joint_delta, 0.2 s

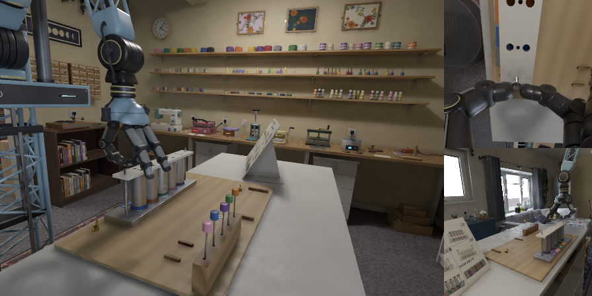R joints -4 33 3 129 -7 17 9, 546 56 181, 1 0 -100, 100 8 1, 7, tips 0 -18 158, 30 109 170, 0 12 160, -30 101 174. Torso joints 690. Base. Camera 1042 -391 369, -42 88 -21, 90 44 5

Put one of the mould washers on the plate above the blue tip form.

R498508498499499491501493t500504498i500500500m500495498r500500500 B500500500
